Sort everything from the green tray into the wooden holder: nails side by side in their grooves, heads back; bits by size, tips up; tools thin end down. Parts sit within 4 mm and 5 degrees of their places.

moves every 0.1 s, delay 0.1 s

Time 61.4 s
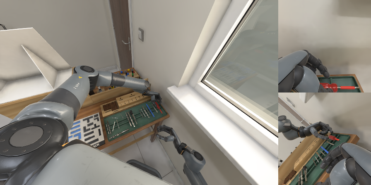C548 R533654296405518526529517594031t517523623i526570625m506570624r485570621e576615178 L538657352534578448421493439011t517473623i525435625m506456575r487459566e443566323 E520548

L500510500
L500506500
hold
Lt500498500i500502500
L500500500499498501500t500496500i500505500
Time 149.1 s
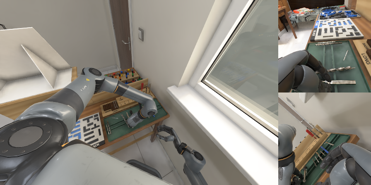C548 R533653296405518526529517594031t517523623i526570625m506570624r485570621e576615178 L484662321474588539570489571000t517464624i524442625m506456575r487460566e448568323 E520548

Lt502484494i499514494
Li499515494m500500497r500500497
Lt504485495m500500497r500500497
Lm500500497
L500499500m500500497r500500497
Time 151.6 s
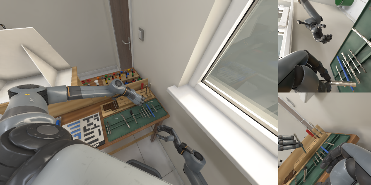C548 R533653296405518526529517594031t517523623i526570625m506570624r485570621e576615178 L506637347551570549431500572000t516462623i524443625m506455564r486458556e399571297 E520548

L509502526501476478500
L508503529501474480500
L505504531500473484500
L503505531500475488500
L500506529501480492500
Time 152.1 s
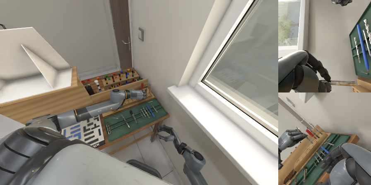C548 R533653296405518526529517594031t517523623i526570625m506570624r485570621e576615177 L510636363546551573411530535000t517462623i524443625m506455564r486458556e404599281 E520548

L497506525501485495500
L496505518501491498500
L497503511
L498501506
hold
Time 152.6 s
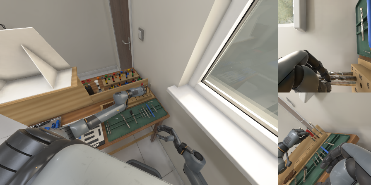C548 R533653296405518526529517594031t517523623i526570625m506570624r485570621e576615177 L508639375532547582408537514000t517462623i524443625m506455564r486458556e415611275 E520548

hold
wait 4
L501501499
L501502500
L501503500
L500502500
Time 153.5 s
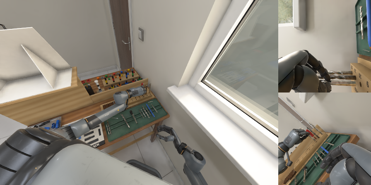C548 R533653296405518526529517594031t517523623i526570625m506570624r485570621e576615177 L508640376532547582408537514000t517462623i524443625m506455564r486458556e415611275 E520548

L500502500
L500503500
L501503500
hold
L500502500
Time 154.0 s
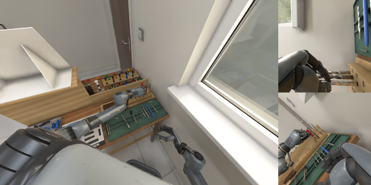C548 R533653296405518526529517594031t517523623i526570625m506570624r485570621e576615177 L508641376532547582408537514000t517462623i524443625m506455564r486458556e416612275 E520548

hold
L500502499
L500502499
L500503500
L500500500
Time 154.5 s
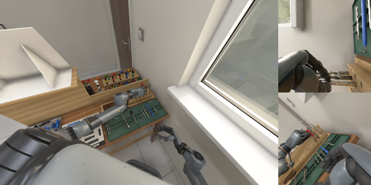C548 R533653296405518526529517594031t517523623i526570625m506570624r485570621e576615178 L508642376532547582408537514000t517462623i524443625m506455564r486458556e417612274 E520548

hold
hold
hold
hold
hold
L500499501
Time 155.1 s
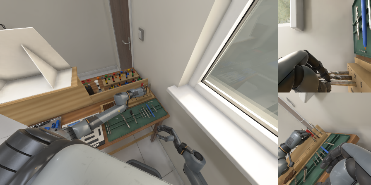C548 R533653296405518526529517594031t517523623i526570625m506570624r485570621e576615178 L508642376532547582408537514000t516462623i524443625m506455564r486458556e417612275 E520548

hold
L500498500
L500497499
L500496499
L500497500
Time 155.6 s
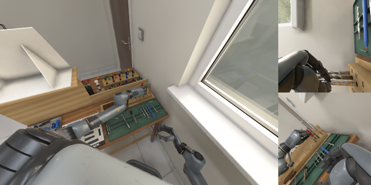C548 R533653296405518526529517594031t517523623i526570625m506570624r485570621e576615177 L508641376532547582408537514000t517462623i524443625m506455564r486458556e416612275 E520548

L500498500500500499500
L500498500
hold
Lt505486495i499516493
hold
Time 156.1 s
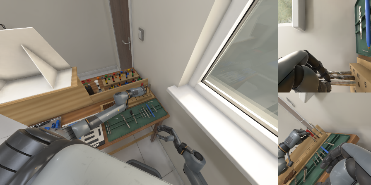C548 R533653296405518526529517594031t517523623i526570625m506570624r485570621e576615177 L508640376532547582409538514000t517462623i524443625m506455564r486458556e416612275 E520548

hold
hold
L500500500
hold
L500501501
L500502501
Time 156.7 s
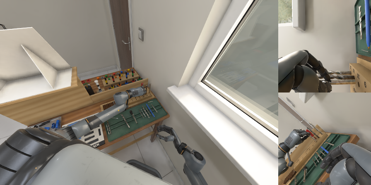C548 R533653296405518526529517594031t517523623i526570625m506570624r485570621e576615177 L508640376532547582409538514000t518463623i524443625m506455564r486458556e416612275 E520548

L500502500
L500502500
L499502500
L499502500
L500502500
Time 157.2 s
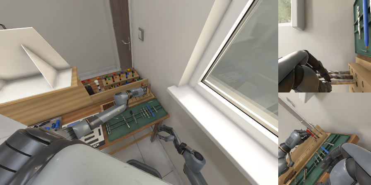C548 R533653296405518526529517594031t517523623i526570625m506570624r485570621e576615177 L508642376532546582409538514000t518463623i524443625m506455564r486458556e417612275 E520548

L500502500
L500503500
L500500500
L500499500
hold
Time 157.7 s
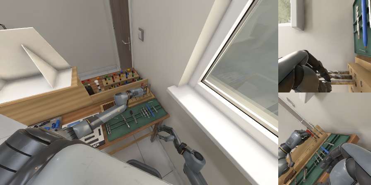C548 R533653296405518526529517594031t517523623i526570625m506570624r485570621e576615178 L508642376532546582409538514000t517462623i524443625m506455564r486458556e417613275 E520548

hold
hold
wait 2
L500499500
L500498500t503485495
L500497500
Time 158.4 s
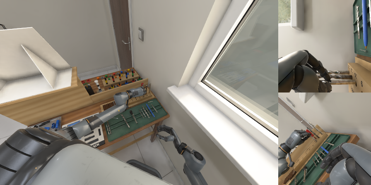C548 R533653296405518526529517594031t517523623i526570625m506570624r485570621e576615177 L508642376532547582409538514000t518463623i524443625m506455564r486458556e417612275 E520548

L500496500
L500497499
L500498499
L500498500
hold
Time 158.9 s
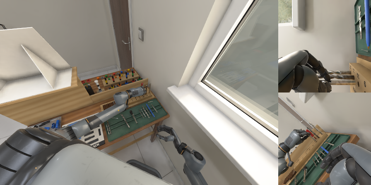C548 R533653296405518526529517594031t517523623i526570625m506570624r485570621e576615177 L508641376532547582409538514000t517462623i524443624m506455564r486458556e416612275 E520548

hold
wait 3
L499501500
L499502500
L499502500
L499502500
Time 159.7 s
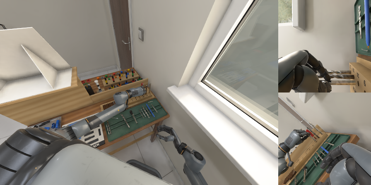C548 R533653296405518526529517594031t517523623i526570625m506570624r485570621e576615177 L508641376532547582409538514000t517462623i524443624m506455564r486458556e416612275 E520548

L499502500
L500502500
L500502500
L500502499
L500502499
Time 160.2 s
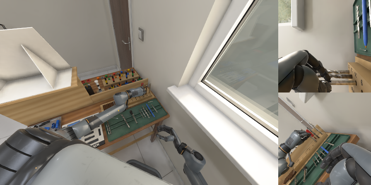C548 R533653296405518526529517594031t517523623i526570625m506570624r485570621e576615177 L507642376532547582409538514000t517462623i524443624m506455564r486458556e417612275 E520548

L500502500
L500500500
hold
hold
hold
hold
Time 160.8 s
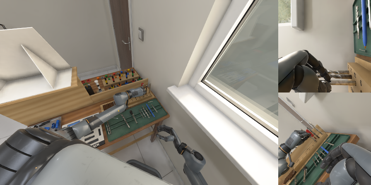C548 R533653296405518526529517594031t517523623i526570625m506570624r485570621e576615177 L508642376532547582409538514000t516462623i524443624m506455564r486458556e417612274 E520548

hold
L500500501
hold
L500499500
L500498500
L500497500
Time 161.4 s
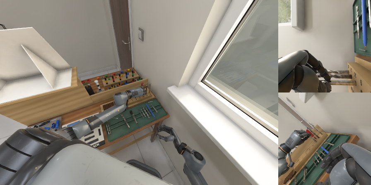C548 R533653296405518526529517594031t517523623i526570625m506570624r485570621e576615177 L507642376532547582409538514000t517462623i524443624m506455564r486458556e417612274 E520548

L500496500
L500497500
L500497500
hold
hold
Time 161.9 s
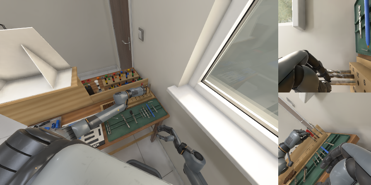C548 R533653296405518526529517594031t517523623i526570625m506570624r485570621e576615177 L507641377532547582409538514000t517462623i524443624m506455564r486458556e416612275 E520548

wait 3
L500500500
L500501500
L501502500
L501502500
L500502500
L500502500
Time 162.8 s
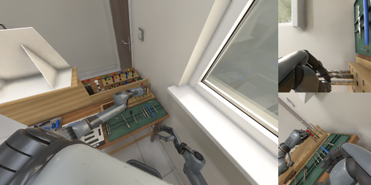C548 R533653296405518526529517594031t517523623i526570625m506570624r485570621e576615177 L508641377532547582409538514000t517462623i524443624m506455564r486458556e417612275 E520548

L500502500
L500502500
L500502500
L499502500
L500500500
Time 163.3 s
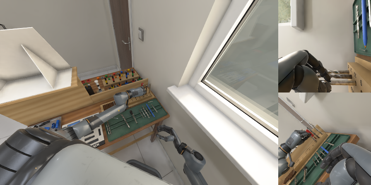C548 R533653296405518526529517594031t517523623i526570625m506570624r485570621e576615178 L508642377532546582409538514000t516462623i524443624m506455564r486458556e417612275 E520548

L500499500
hold
hold
L500500500
hold
hold
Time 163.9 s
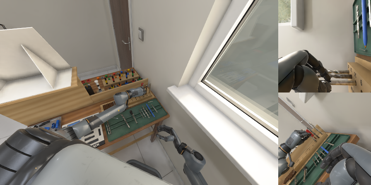C548 R533653296405518526529517594031t517523623i526570625m506570624r485570621e576615178 L508642377532547582409538514000t516462623i524443624m506455564r486458556e417612275 E520548

L500499500
L500498500
L500497500
L500497500
L500497500
L500497500
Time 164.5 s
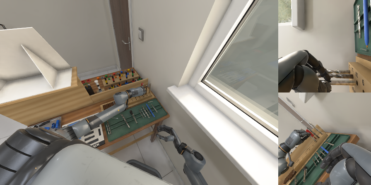C548 R533653296405518526529517594031t517523623i526570625m506570624r485570621e576615177 L508641377532547582409538514000t517462623i524443624m506455564r486458556e416612275 E520548

hold
hold
L500499500
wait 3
L500500499
hold
L499501499
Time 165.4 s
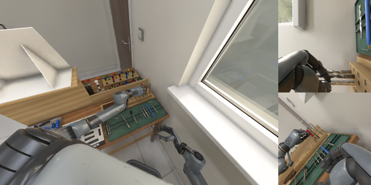C548 R533653296405518526529517594031t517523623i526570625m506570624r485570621e576615177 L508640377532547582409538514000t517462623i524443624m506455564r486458556e416612275 E520548

L499501499
L499501499
L500502499
L500502499
L500502499
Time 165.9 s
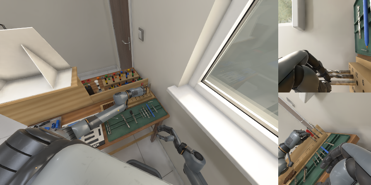C548 R533653296405518526529517594031t517523623i526570625m506570624r485570621e576615177 L507641376532547582409538514000t517462623i524443624m506455564r486458556e416612274 E520548

L500502500
L500503500
L500502500
L500502500
L500502499
